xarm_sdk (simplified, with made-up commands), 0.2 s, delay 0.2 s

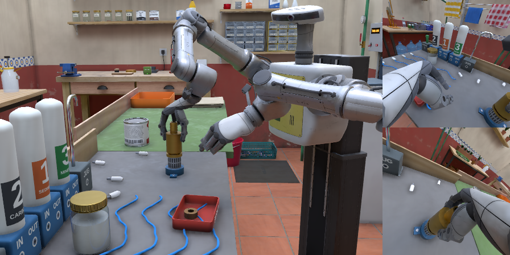R 555 -10 131, 0 1 -100, 59 -81 0, 49, tips 13 18 134, 26 83 135, 7 83 135, -11 45 61. L 518 203 151, 32 -62 -72, -89 -45 0, 7, tips 16 -34 134, 17 -68 135, 7 -47 80, -11 -43 72. Base. Camera 900 1162 457, -32 -92 -23, -94 33 -1
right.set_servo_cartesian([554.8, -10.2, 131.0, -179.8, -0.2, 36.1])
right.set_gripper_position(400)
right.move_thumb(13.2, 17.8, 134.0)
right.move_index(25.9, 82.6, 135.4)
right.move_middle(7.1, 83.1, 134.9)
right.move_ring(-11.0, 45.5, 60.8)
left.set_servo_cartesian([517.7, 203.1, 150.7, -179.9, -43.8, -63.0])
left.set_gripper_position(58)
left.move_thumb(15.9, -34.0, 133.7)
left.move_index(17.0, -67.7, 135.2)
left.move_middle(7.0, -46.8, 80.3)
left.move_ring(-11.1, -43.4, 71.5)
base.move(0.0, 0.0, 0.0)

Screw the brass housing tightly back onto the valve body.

right.set_servo_cartesian([554.4, -10.6, 130.4, -180.0, 0.1, -15.4])
right.set_gripper_position(278)
right.move_thumb(13.3, 32.0, 131.9)
right.move_index(24.7, 74.7, 134.3)
right.move_middle(6.9, 76.0, 133.2)
right.move_ring(-11.0, 46.9, 60.5)
left.set_servo_cartesian([517.6, 202.8, 150.7, -179.9, -43.8, -63.1])
left.set_gripper_position(57)
left.move_thumb(16.0, -33.8, 133.8)
left.move_index(16.9, -67.1, 135.1)
left.move_middle(7.0, -46.8, 80.4)
left.move_ring(-11.1, -43.4, 71.6)
